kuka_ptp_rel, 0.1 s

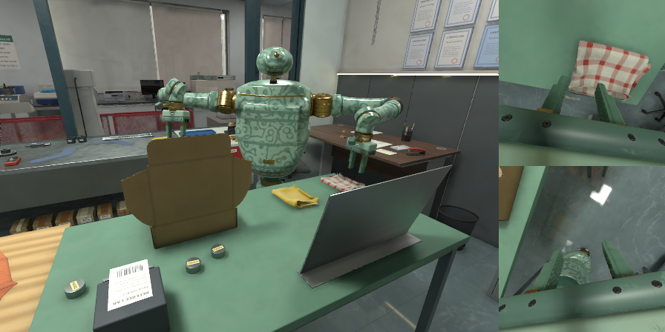R joints 130 86 -107 128 -123 112 -163, 389 -381 210, 21 1 -98, -20 -98 -5, 60. L joints 90 94 -86 133 123 -105 21, 312 389 110, -4 -3 -100, -78 -62 5, 43. Torso joints 308. Base. Camera 1371 140 475, -92 -18 -34, -20 98 1

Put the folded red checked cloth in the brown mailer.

R: PTP_REL {A1 0.02, A2 0.09, A3 0.01, A4 0.03, A5 -0.02, A6 0.03, A7 -0.07}
L: PTP_REL {A1 -1.94, A2 -0.47, A3 -1.74, A4 -0.51, A5 -4.03, A6 3.67, A7 -1.67}
